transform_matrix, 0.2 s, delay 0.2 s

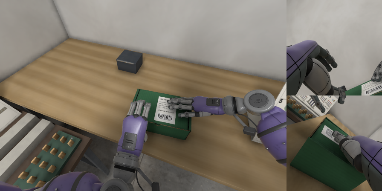R 487 -92 43, 8 31 -95, 7 95 31, 23, tips 56 104 74, 23 137 103, -3 146 109, -16 139 105. L 396 67 138, 88 -3 -47, -47 -8 -88, 50, tips 15 -15 125, 21 -79 126, 4 -79 126, -13 -77 122. Base. Camera 169 19 505, 63 16 -76, 24 -97 0
right matrix: -0.994 0.071 0.083 0.487 0.094 0.947 0.307 -0.092 -0.057 0.313 -0.948 0.043; gripper: 0.023; thumb: 0.056 0.104 0.074; index: 0.023 0.137 0.103; middle: -0.003 0.146 0.109; ring: -0.016 0.139 0.105
left matrix: 0.011 -0.471 0.882 0.396 -0.996 -0.079 -0.030 0.067 0.083 -0.879 -0.470 0.138; gripper: 0.050; thumb: 0.015 -0.015 0.125; index: 0.021 -0.079 0.126; middle: 0.004 -0.079 0.126; ring: -0.013 -0.077 0.122
base: 0.000 0.000 0.000

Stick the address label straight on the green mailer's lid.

right matrix: -0.995 0.069 0.073 0.481 0.087 0.953 0.289 -0.091 -0.050 0.294 -0.955 0.022; gripper: 0.014; index: 0.027 0.144 0.096; middle: 0.001 0.144 0.111; ring: -0.017 0.145 0.097
left matrix: 0.014 -0.468 0.883 0.402 -0.996 -0.080 -0.026 0.158 0.083 -0.880 -0.468 0.147; gripper: 0.060; thumb: 0.015 -0.009 0.125; index: 0.021 -0.083 0.126; middle: 0.004 -0.084 0.126; ring: -0.013 -0.084 0.122
